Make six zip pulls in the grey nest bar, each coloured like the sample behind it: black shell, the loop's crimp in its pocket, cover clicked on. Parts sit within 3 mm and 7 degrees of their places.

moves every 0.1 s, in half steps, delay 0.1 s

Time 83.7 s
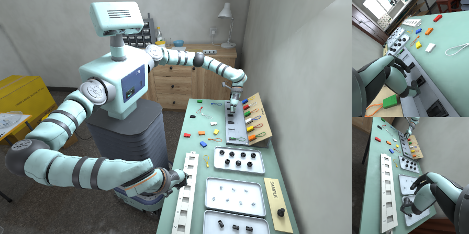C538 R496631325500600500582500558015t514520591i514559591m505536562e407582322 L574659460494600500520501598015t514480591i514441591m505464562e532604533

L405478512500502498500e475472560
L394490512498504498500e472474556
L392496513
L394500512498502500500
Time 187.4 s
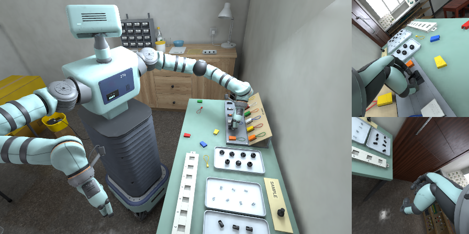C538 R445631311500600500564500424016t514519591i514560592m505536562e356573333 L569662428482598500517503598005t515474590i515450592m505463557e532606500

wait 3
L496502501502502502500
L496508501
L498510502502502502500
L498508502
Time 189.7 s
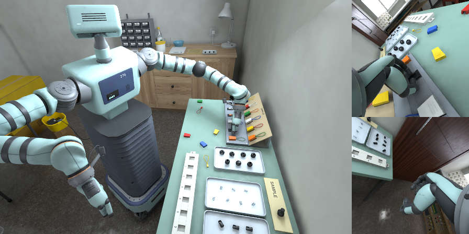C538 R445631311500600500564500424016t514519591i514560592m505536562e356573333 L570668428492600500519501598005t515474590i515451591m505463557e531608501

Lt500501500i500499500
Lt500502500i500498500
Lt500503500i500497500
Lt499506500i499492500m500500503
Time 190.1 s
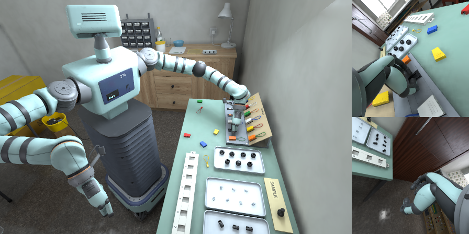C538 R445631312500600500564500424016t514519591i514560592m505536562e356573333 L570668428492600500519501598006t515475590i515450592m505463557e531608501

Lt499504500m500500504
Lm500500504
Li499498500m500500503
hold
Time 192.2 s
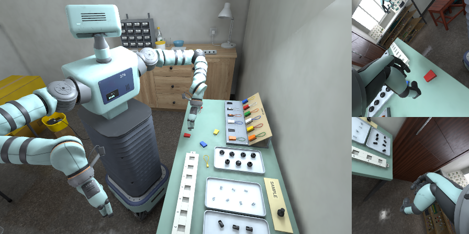C538 R445631311500600500564500424016t514519591i514560592m505536562e356573333 L513656425500600501529500596018t514482590i514440592m505464562e530597518

L492528502498502498500
L498514502
hold
hold
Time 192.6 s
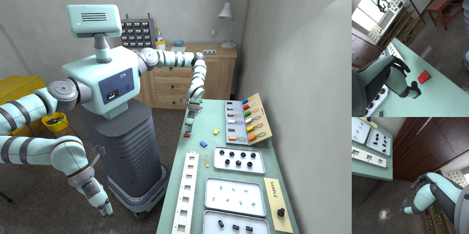C538 R445631311500600500564500424016t514519591i514560592m505536562e356573333 L512661425500600500529500596018t514482590i514440592m505464562e530601517

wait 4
L490510502
L484524501
L486528503
L490528502
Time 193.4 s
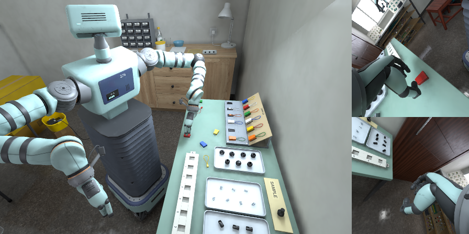C538 R445631311500600500564500424016t514519591i514560592m505536562e356573333 L510664424500600500529500596018t514482590i514440592m505464562e529603517

L494524501
L496518503
L498512502
L498508502
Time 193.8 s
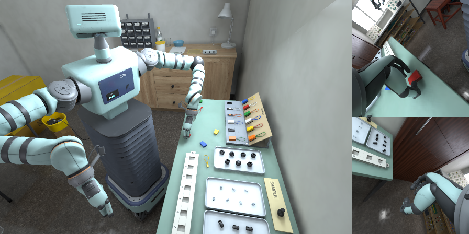C538 R445631311500600500564500424016t514519591i514560592m505536562e356573333 L509670425500600500529500596018t514482590i514440592m505464562e529607516

hold
hold
hold
Lt500495500i500505500
hold
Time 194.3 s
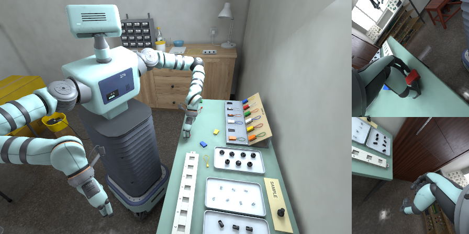C538 R445631311500600500564500424016t514519591i514560592m505536562e356573333 L509671425500600500529500596017t514482590i514440592m505464562e528608516

Li500505500
Li501505500
Lt500498500i501505500
Lt500501500i500502499
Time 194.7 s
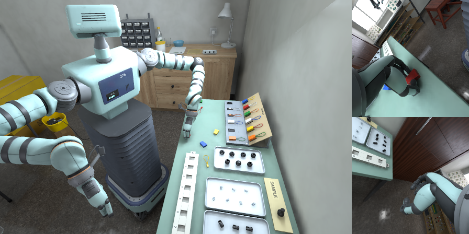C538 R445631311500600500564500424016t514519591i514560592m505536562e356573333 L509671425500600500529500596010t514477590i515446592m505464562e528608516

Lt500497498i500504497m500500499
Lt501492496i502508495m500500497
Lt501490496i502509495
Lt501490497i502511496m500500497
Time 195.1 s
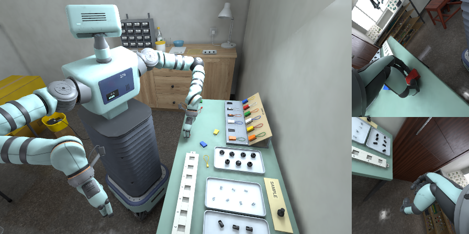C538 R445631311500600500564500424016t514519591i514560592m505536562e356573333 L509671425500600500529500596008t515476590i515447591m505464560e528608516

Lm500500497
Lt501490496
Lm500500497
L498486502
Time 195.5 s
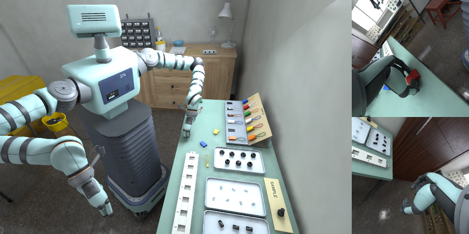C538 R445631311500600500564500424016t514519591i514560592m505536562e356573333 L509671425500600500529500596008t515476590i515448592m505464557e528608516

L498462500
L503436504500500502500i502511494m500500498
L510414510
L531422525501498504500
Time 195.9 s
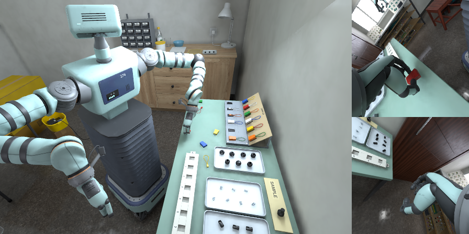C538 R445631311500600500564500424016t514519591i514560592m505536562e356573333 L509661425500600500529500596008t515476590i516448592m505463554e529603517

L560454545501496504500i501511494m500499499
L581480560501496504500
L588492564501496506500
L588496564501496506500
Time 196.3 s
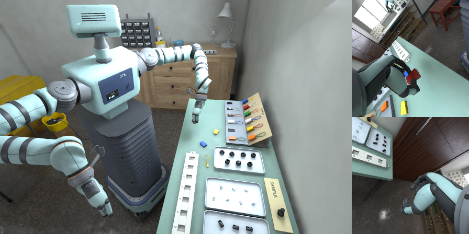C538 R445631311500600500564500424016t514519591i514560592m505536562e356573333 L524652435497600500527501596008t515476590i516448592m505463553e528591526

L586498563501496504500
L586496563503496504500
L586496565503496504500
L586498563501496504500
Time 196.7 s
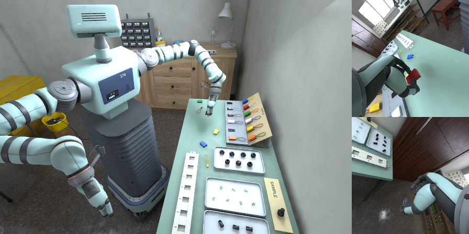C538 R445631311500600500564500424016t514519591i514560592m505536562e356574333 L543652449493600501524501597008t515476590i515448592m505463553e524587533

L586500563501496504500
L586500563500496502500
L586500563502496502500
L583500561503496504500
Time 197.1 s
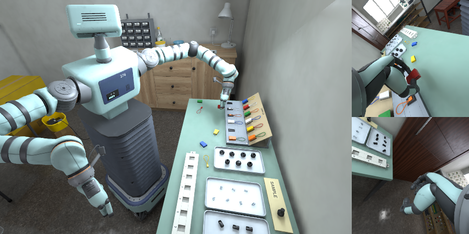C538 R445631312500600500564500424016t514519591i514560592m505536562e356574333 L562652463490599500521502598008t515476590i515448592m505463553e523589534

L580502558503496504500
L566510548502496502500e515544460
L547524534502498502500e512550457
L525534522502498502500e509542464
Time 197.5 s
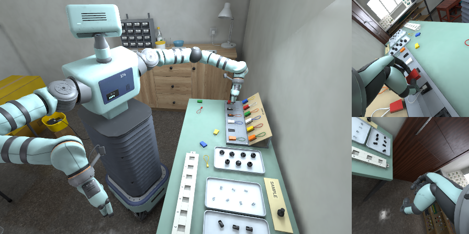C538 R445631312500600500564500424016t514519591i514560592m505536562e356573333 L579654475487599500518502598008t515476590i515448592m505463553e526596527

L507530507e504530477
L498520500502498500500
hold
hold
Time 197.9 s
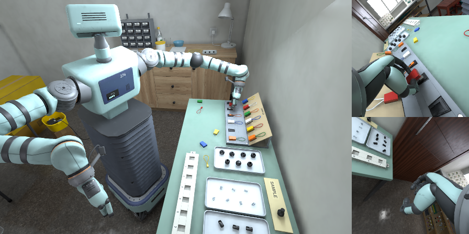C538 R445631312500600500564500424016t514519591i514560592m505536562e356573333 L581661476486599501517502599008t515476590i515448592m505463553e527603523

L498498500
hold
hold
hold
hold
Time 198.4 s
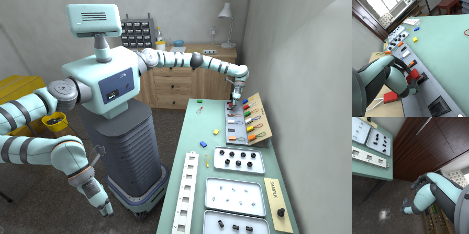C538 R445631312500600500564500424016t514519591i514560592m505536562e356573333 L581661476486599501517501599008t515476590i515448592m505463553e527603522

hold
hold
L496494499
hold
L498496500
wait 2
L494504501
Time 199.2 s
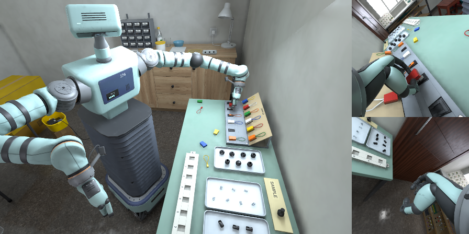C538 R445631312500600500564500424016t514519591i514560592m505536562e356573333 L581660476486599501517501599008t515476590i515448592m505463553e527603523

L492512502498500500500
L494514501496500501500e497522494
L496514501e497526493
L496512501e498520490
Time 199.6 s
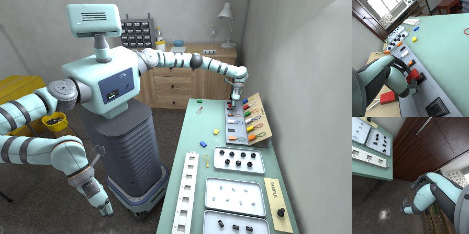C538 R445631312500600500564500424016t514519591i514560592m505536562e356573333 L580663476486599500517503599008t515476590i515448592m505463553e527605523

L496508501e498514490
L496506501e500512490
L496504503e500512492
L494500501e500508498
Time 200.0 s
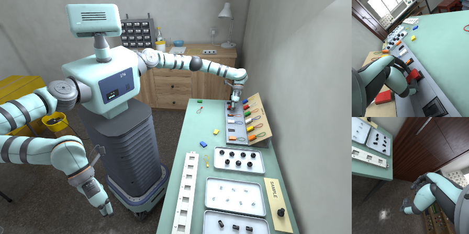C538 R445631312500600500564500424016t514519591i514560592m505536562e356573333 L580666476486599499517503599008t515476590i515448592m505463553e526608522

L492498502e499502504
L492496502
L492498502
L494502501
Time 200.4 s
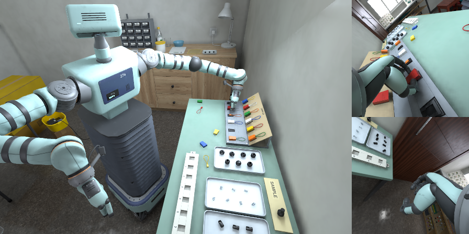C538 R445631312500600500564500424016t514519591i514560592m505536562e356573333 L579666476486599500517503599008t515476590i515448592m505463553e525609523

L496506501
hold
hold
hold
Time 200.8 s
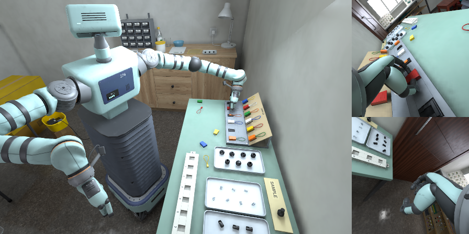C538 R445631312500600500564500424016t514519591i514560592m505536562e356573333 L579667476486599499517503599008t515476590i515448592m505463553e525609523

Lt501492497i501508496
Lt500497499i500503499
Lt500501500i500499500
Lt500502500i500499500
Lt499503500i500498500
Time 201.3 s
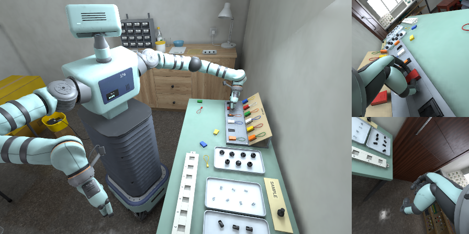C538 R445631312500600500564500424016t514519591i514560592m505536562e356573333 L579667476486599499517503599009t515476590i515447592m505463553e525609523

Lt499503500i500498500
L498498502t499505500i499493500m500500501
Lt500503500i499495499m500501505
Lt500501500m500501506
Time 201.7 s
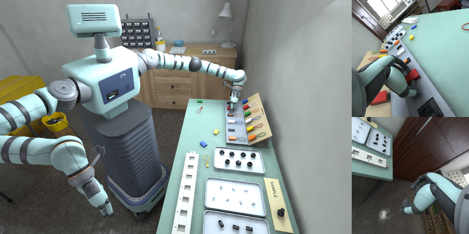C538 R445631312500600500564500424016t514519591i514560592m505536562e356573333 L579668477486599500517503599015t514480590i515443592m505463553e525610523

Lm500501506
L498494500m500500505
L498482500
L496472501
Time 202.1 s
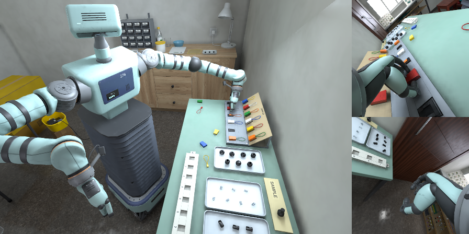C538 R445631312500600500564500424016t514519591i514560592m505536562e356573333 L579668477486599500517503599017t514481590i514440591m505464560e525610523

L496478501
hold
hold
hold
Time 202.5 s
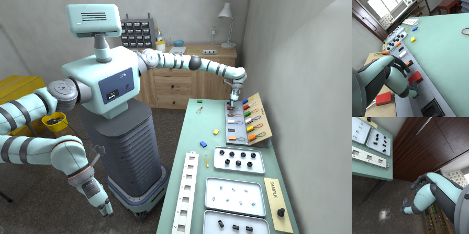C538 R445631312500600500564500424016t514519591i514560592m505536562e356573333 L579664477486599500517503599017t514481590i514440591m505464562e525608525

L498496500
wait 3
Lt500495500i500505500
L500498502
Li501505500
Li501505500
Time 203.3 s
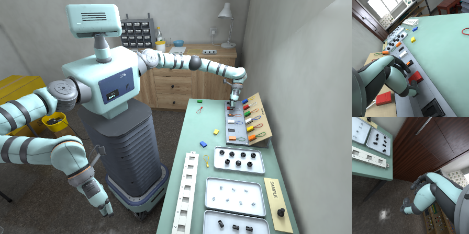C538 R445631312500600500564500424016t514519591i514560592m505536562e356573333 L579664477486599499517503599012t514478590i514443591m505464562e525608524

Lt501498500i501505500
Li500505500
Lt500497500i500505500
Lt500497500i500505500
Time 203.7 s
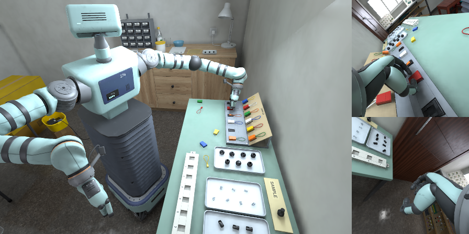C538 R445631312500600500564500424016t514519591i514560592m505536562e356573333 L579664477486599499517503599006t515475590i515449591m505464562e525608524

Lt500497500i501505500
Lt500497500i501505500
L498498500t500496500i501504500
L498500500t500496500i500503500
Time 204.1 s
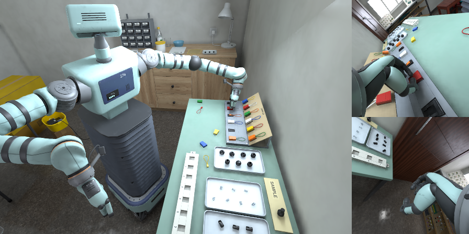C538 R445631312500600500564500424016t514519591i514560592m505536562e356573333 L579664477486599500517503599000t515472591i516455592m505464562e525608524

L498504500t500496500
L496506501t500496500
L496512501t500495500
L498522502
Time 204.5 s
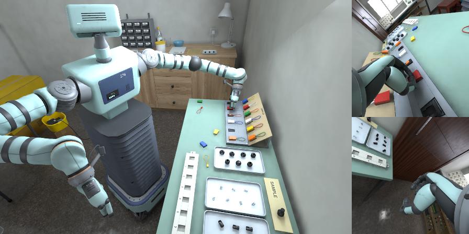C538 R445631312500600500564500424016t514519591i514560592m505536562e356573333 L579665477486599499517503599000t515468590i516457592m505464562e525609524

L498530502t500496500
L496540501t501492496i502509495m500500499
L498540500t503484489i504517487m500500497
L498540502t505477483i506522481
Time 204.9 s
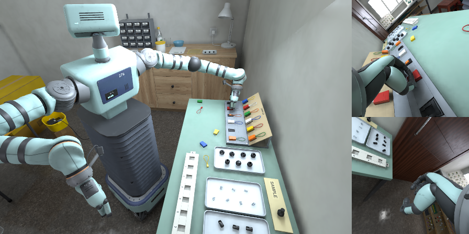C538 R444631311500600500564500424016t514519591i514560592m505536562e356574333 L579666477487599499516504599000t515467589i516457590m505464562e525610522

L498538502500502502500t504477485i505521483m500500497
Li505520485m500500497
L498532502t504477486m500500498
L498512502t503484492i503513492m499500500
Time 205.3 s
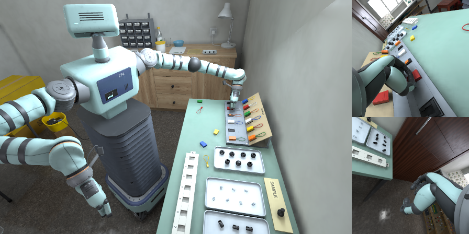C538 R444631312500600500565500424016t514519591i514560592m505536562e357574333 L579666477487599499517504599000t515467588i517459588m506463558e526610521

L498486502500500502500t501498500i500498500m500501503
L498456502500490500500t500509503i498487502
L493428497498478498500t500511502i498486502m500501503
L480432479498470498500i498489502m500500502
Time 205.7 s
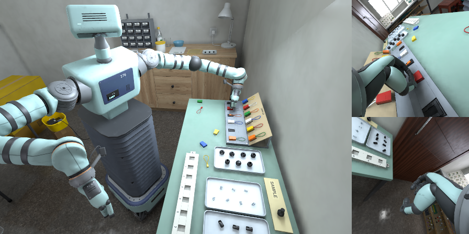C538 R446631311499600500564501424016t514519591i514560592m505536562e356574333 L580663476486599499514503599000t515468589i516455590m505464560e525607526

L469456457498466498500
L466478441498464498500m500499501e489468529
L467492435500462498500m500499501e492472520
L467496435499462496500
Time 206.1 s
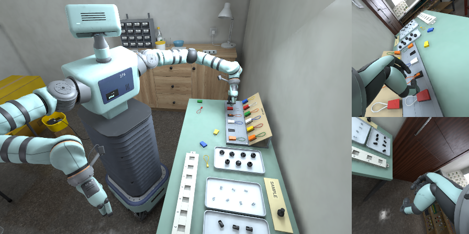C538 R445631312500600500564500424016t514519591i514560592m505536562e356573333 L574653468488599495489503599010t515477591i514444592m505464562e521599536

L465496437497464496500
L464494438497464496500
L463494436498464498500
L463496436498464498500
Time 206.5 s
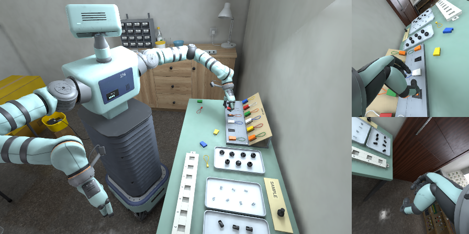C538 R445631312500600500564500424016t514519591i514560592m505536562e356573333 L567653454493599493462504592011t515477591i514444592m505464562e521594537

L465498435500464498500
L465498435500464498500
L465496437499462496500
L465496437499462496500
